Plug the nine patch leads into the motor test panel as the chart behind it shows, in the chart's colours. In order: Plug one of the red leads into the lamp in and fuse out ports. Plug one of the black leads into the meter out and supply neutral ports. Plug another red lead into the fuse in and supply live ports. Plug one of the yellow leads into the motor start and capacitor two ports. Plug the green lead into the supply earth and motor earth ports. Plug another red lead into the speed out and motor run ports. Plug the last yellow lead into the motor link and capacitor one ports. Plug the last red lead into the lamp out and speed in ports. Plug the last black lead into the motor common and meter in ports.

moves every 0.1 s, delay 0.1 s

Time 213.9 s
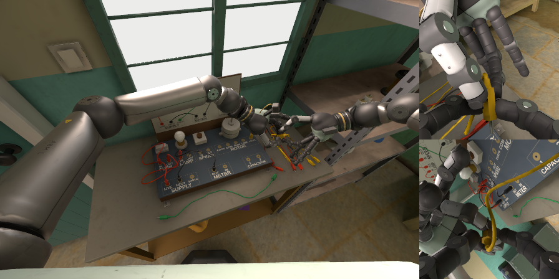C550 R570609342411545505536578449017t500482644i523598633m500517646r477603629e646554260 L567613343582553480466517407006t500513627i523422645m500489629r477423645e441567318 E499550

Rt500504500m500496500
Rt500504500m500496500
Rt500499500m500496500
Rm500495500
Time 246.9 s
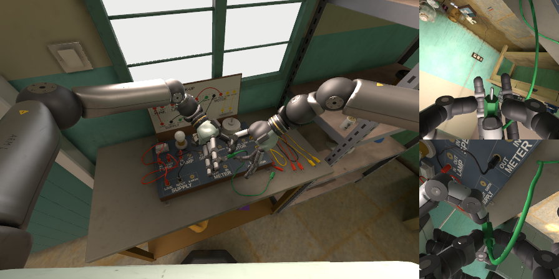C550 R526615327430571488561550439005t500487644i523579645m500510645r477578645e633549285 L522619326564545438553533578022t500521629i523403634m500481631r477397629e422557316 E499550

hold
Lr500499499
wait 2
Lr500498498
L498499498
hold
L499499499
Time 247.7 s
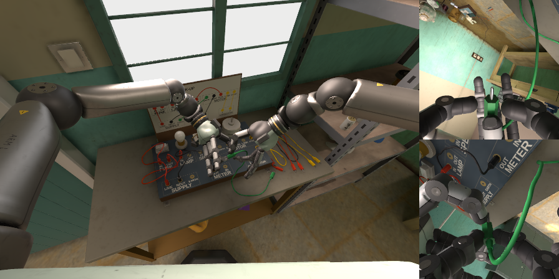C550 R525615327430571488561550439005t500487644i523579645m500510645r477578645e633549285 L522619326564545438553533578022t500521629i523404635m500481631r477399631e422557315 E499550

L498499499
L489501501
R498498499 L477503502
R492496500 L466503499
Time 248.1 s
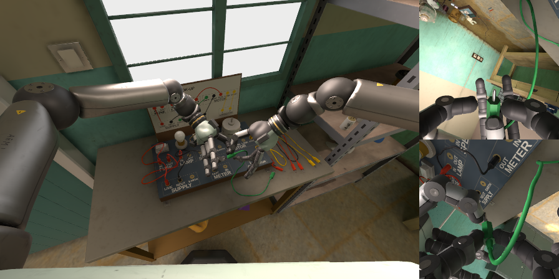C550 R525615327430571488561550438005t500487644i523579645m500510645r477578645e633549286 L517620327564545438553533578022t500521629i523404635m500481631r477399631e419557315 E499550

R484494501500500498500 L459502494
R473496501499501492500 L453501488
R463499500498503485500e460481540 L448500484
R455503500498503482500e444478547 L447500482
